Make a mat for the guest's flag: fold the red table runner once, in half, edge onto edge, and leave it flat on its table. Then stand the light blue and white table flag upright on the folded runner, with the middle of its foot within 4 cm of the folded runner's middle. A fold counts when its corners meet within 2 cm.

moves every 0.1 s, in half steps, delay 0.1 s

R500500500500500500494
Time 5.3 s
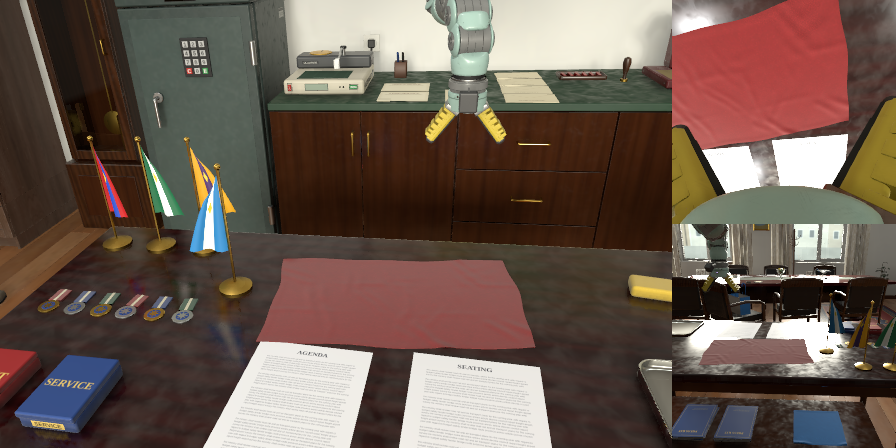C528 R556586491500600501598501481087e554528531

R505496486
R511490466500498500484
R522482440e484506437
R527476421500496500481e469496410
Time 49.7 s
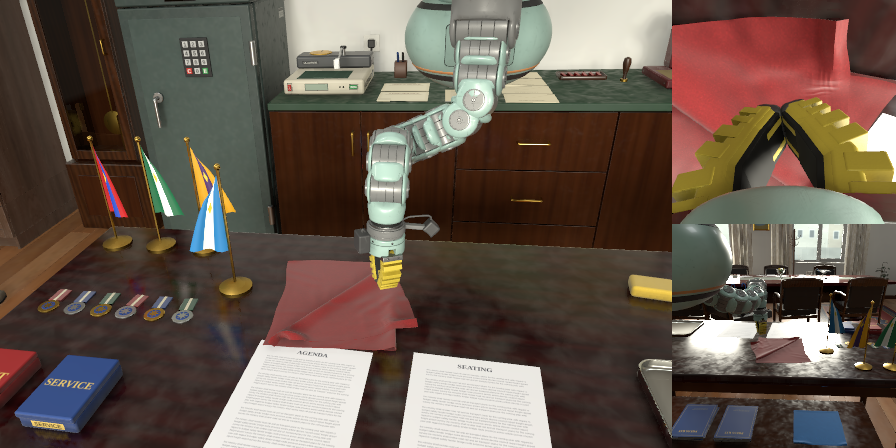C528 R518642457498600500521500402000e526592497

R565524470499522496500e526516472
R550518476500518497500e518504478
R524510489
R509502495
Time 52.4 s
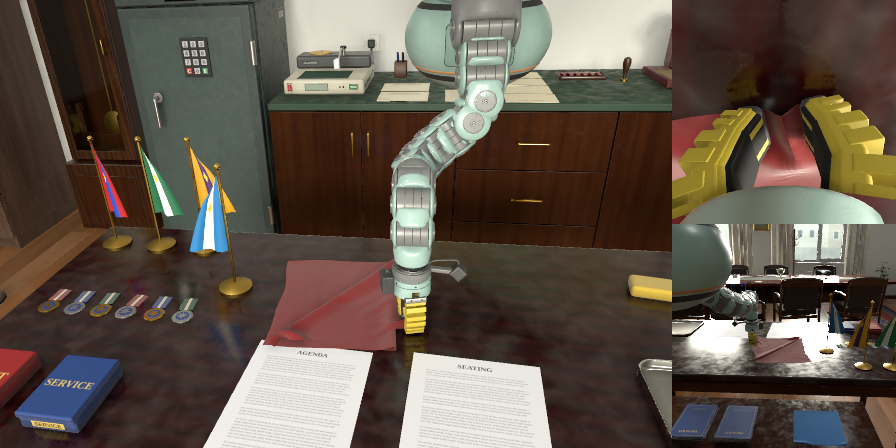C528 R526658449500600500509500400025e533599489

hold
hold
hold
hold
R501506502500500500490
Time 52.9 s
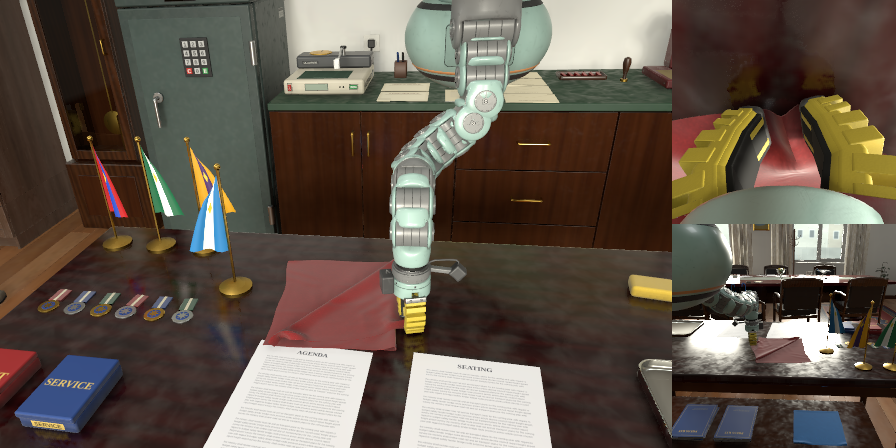C528 R526658449500600500509500400024e533600489

R501506502500500500490
R503506500497500500490
R503506500497500500491
R501506502500500500491
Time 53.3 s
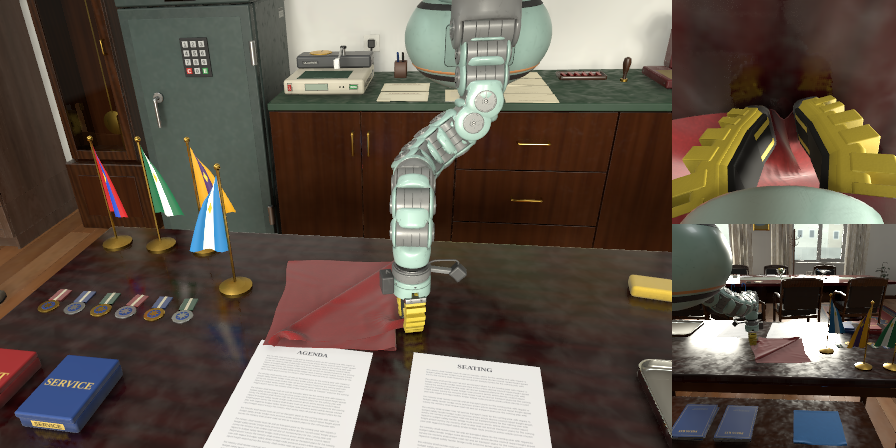C528 R526658449500600500509500400016e533600489

R501506502500500500491
hold
hold
hold
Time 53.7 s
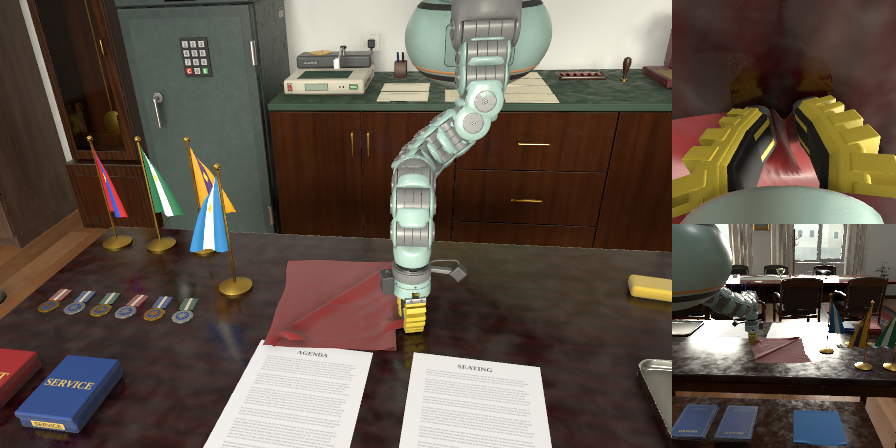C528 R526658449500600500509500400016e533600489

R501506502500500500492
R503504500500500500495
R503504500499500498495
hold
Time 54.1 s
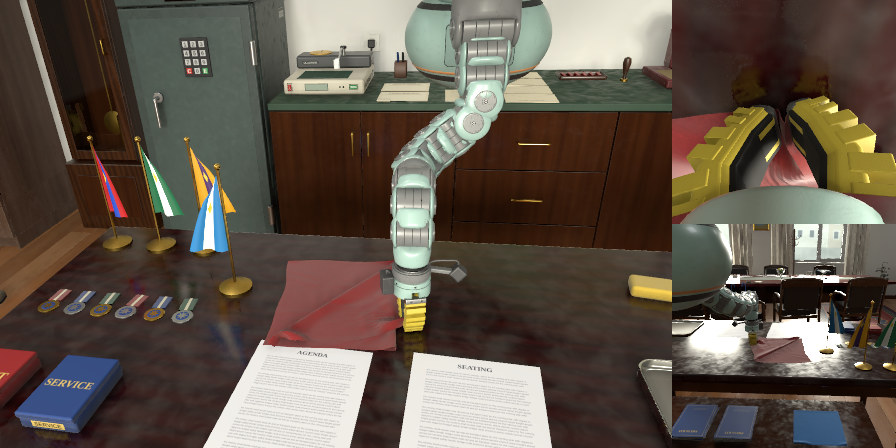C528 R526658449499600500509500400008e533600489

hold
hold
hold
hold
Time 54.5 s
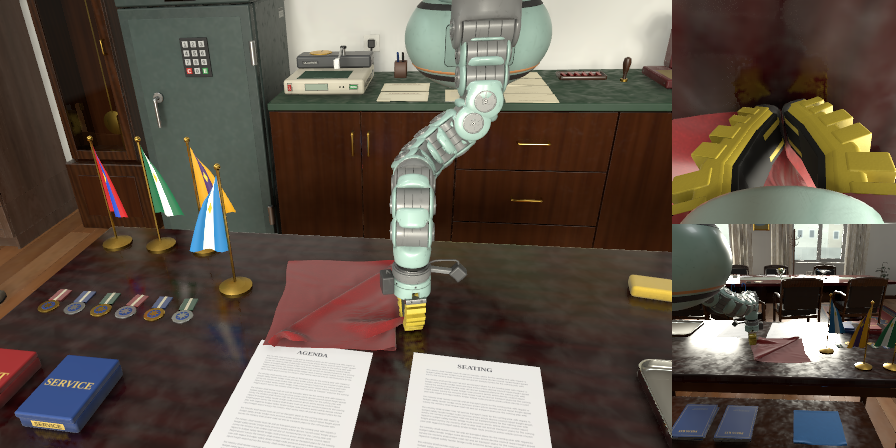C528 R526658449500600499509499400002e533600489

hold
hold
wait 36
R501506502
hold
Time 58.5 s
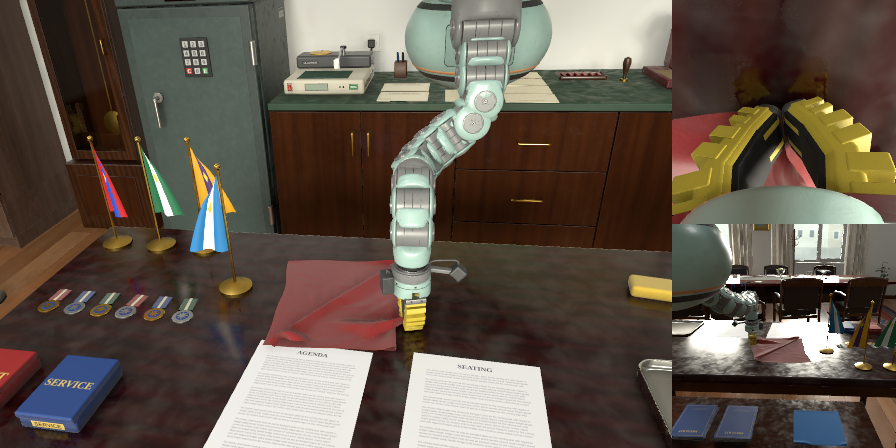C528 R526658449500600499509499400002e533600489

hold
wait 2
R491486505
R478468507
R463450514500494500500
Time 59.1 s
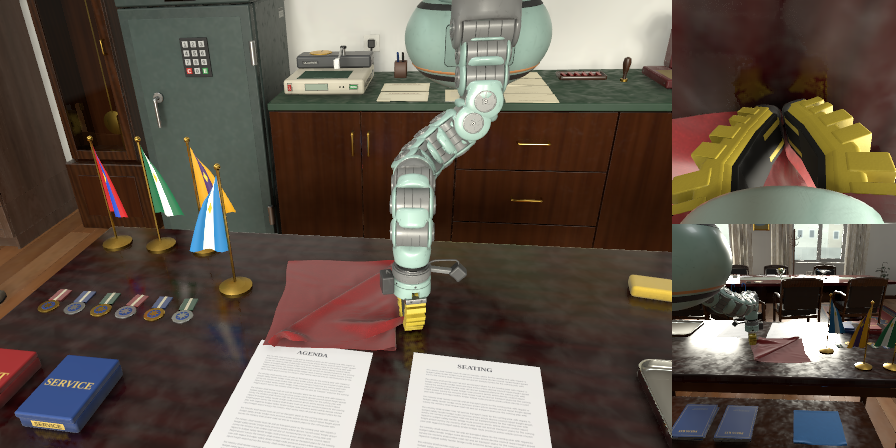C528 R526657449500600500509500400002e532599490

R457444520498488501500
R450440531497478502500
R443442541495472504500e465470543
R440446547495468504500e468474550
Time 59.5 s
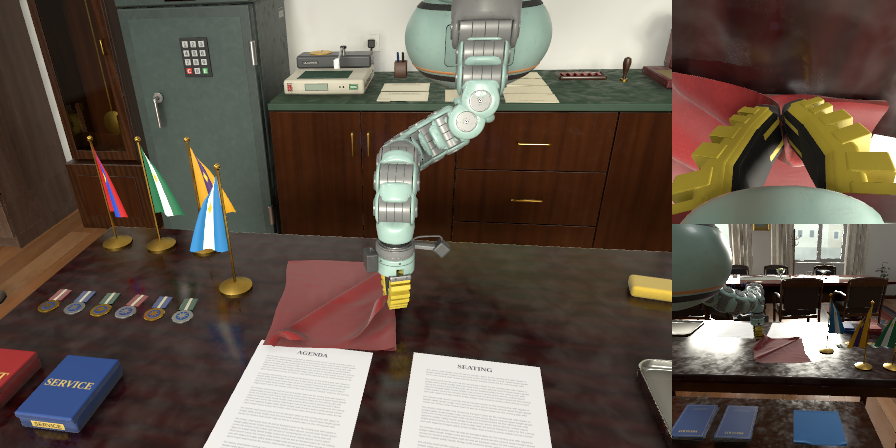C528 R516645455499600498520498402002e524591497

R439454552498466507500e474482551
R443466557500464510500e479482552
R445476560503464513500e486488551
R448484563505464514500e491492550
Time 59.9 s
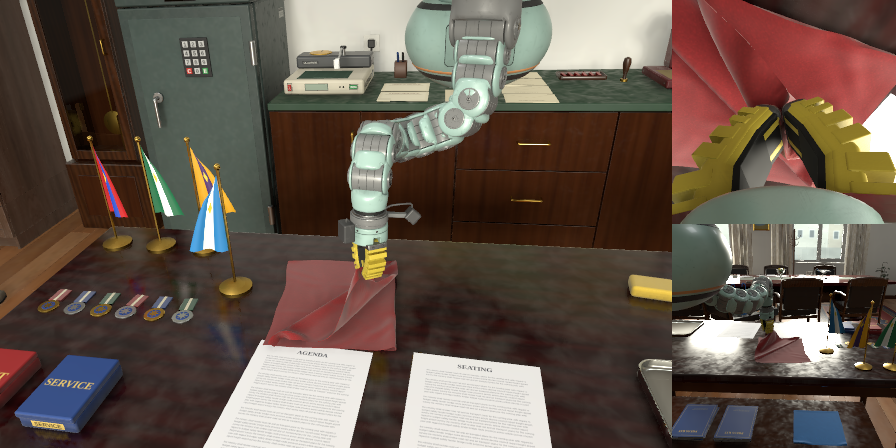C528 R505636466494600496542499409002e520588508

R451490561507464515500e498502547
R452498562508464517500e504506548
R455504565508466517500e507508548
R455512570509466515500e509508551
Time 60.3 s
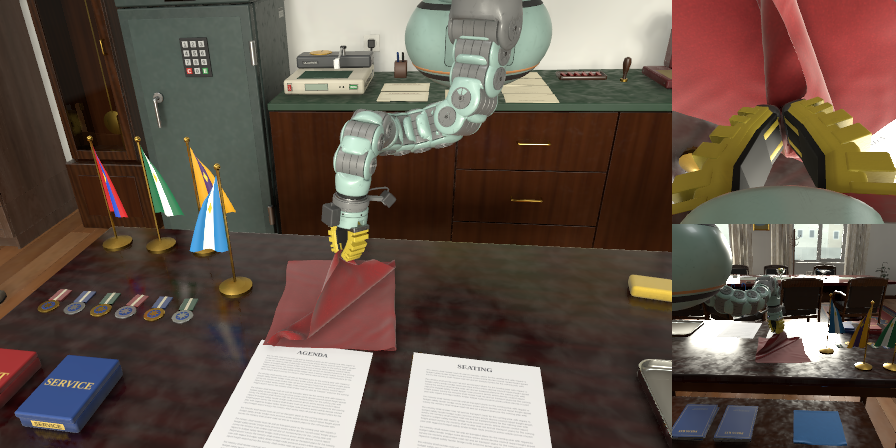C528 R496635477486599497561507421002e520588515

R455518570512466516500e513514546
R458524570515468516500e516518541
R463526567515470516500e521522537
R471522558513476513500e518520529
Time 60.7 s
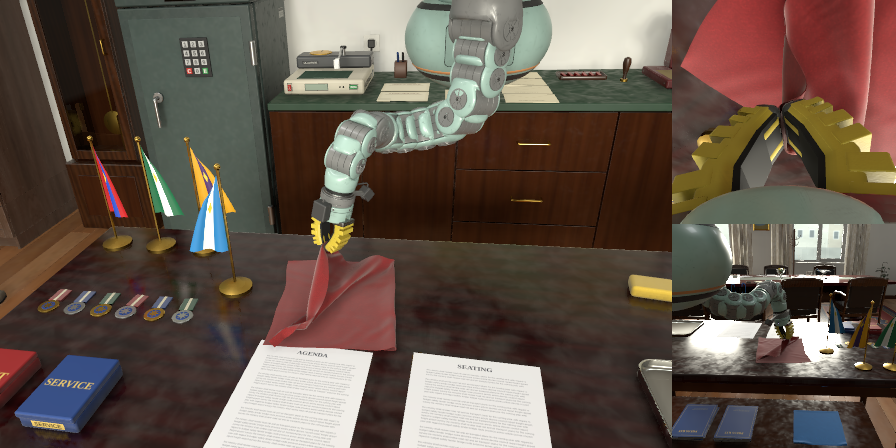C528 R488638491476597501576519438002e523591524

R477516543507482509500e516518523
R487508523505490506500e510510513
R495504509e504504505
Re500500500
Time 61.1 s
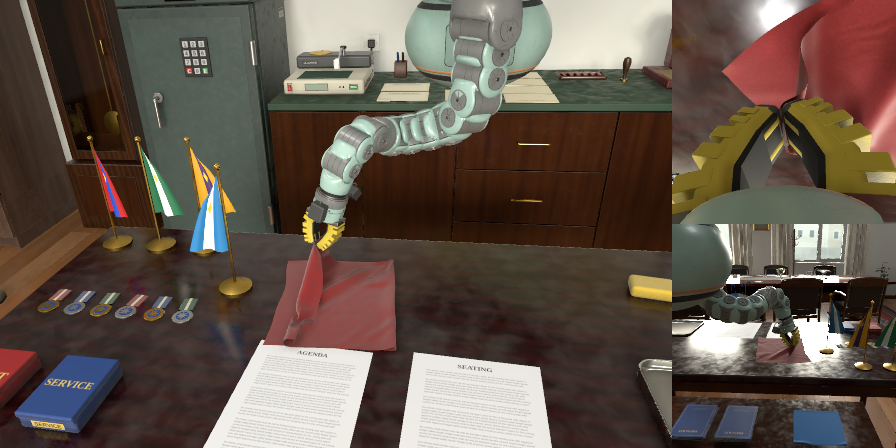C528 R483642500469595504582528450002e526594529

hold
hold
R496494501501490494500
R488486504503480490500
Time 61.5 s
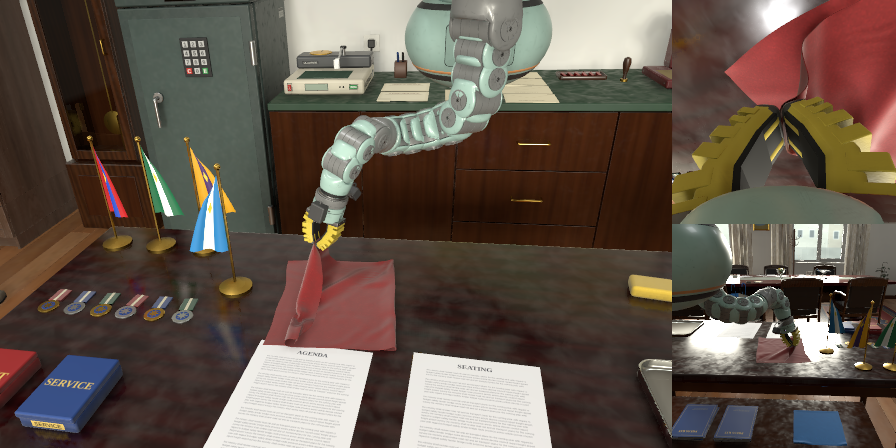C528 R483641501470595504583528453002e525594529

R481478507504472489500
R477476510506468485500
R476476511508464484500
R476474508506464485500
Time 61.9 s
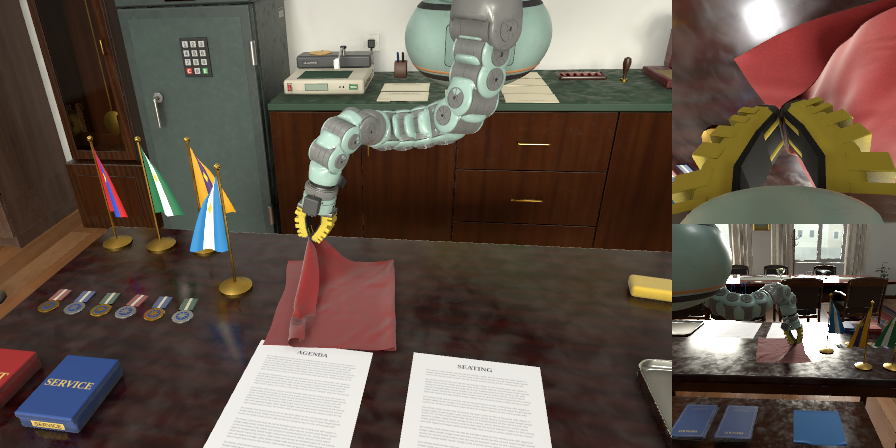C528 R478637502479598501594521473002e520589529

R481478507506470488500
R486484505505476491500
R492492503
hold
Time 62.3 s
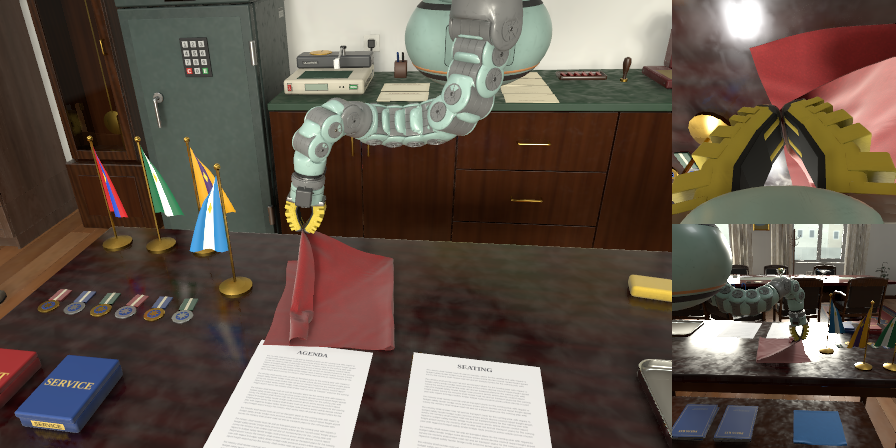C528 R475633504485599501598515489002e516586527

R501500502
R500500500500500500500
hold
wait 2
R498512504501500507500
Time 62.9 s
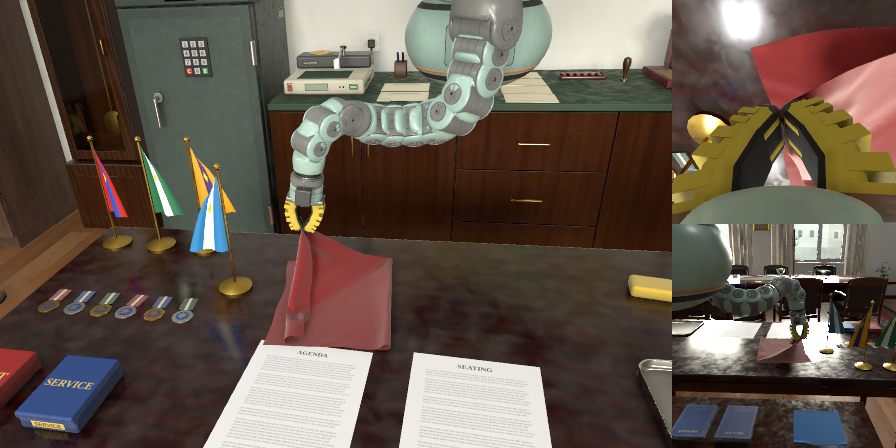C528 R475633504486599501598514489002e515586527

R493526508501500514500e518528507
R493538511502500519500e525536509
R491540507500500520500e527534509
R492542509502500522500e530534510
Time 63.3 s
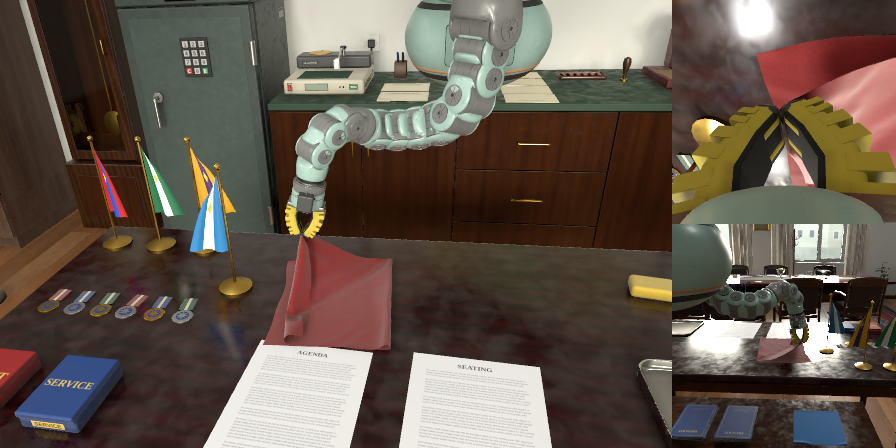C528 R474639505476597502597524490002e520592528

R493542511502500522500e532538508
R491542512503500523500e531536507
R490542510502500522500
R492538509502500519500
